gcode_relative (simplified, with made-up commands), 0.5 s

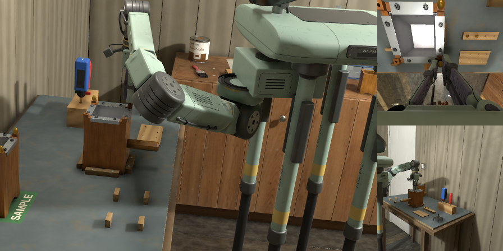R 510 -139 219, 0 0 -100, -26 -97 0, 9. Base. Camera 743 1423 816, -24 -89 -39, -97 21 10

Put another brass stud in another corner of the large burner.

G91 G1 X0.3 Y-0.2 Z-4.5 A0.0 B0.0 C0.0 S0.0
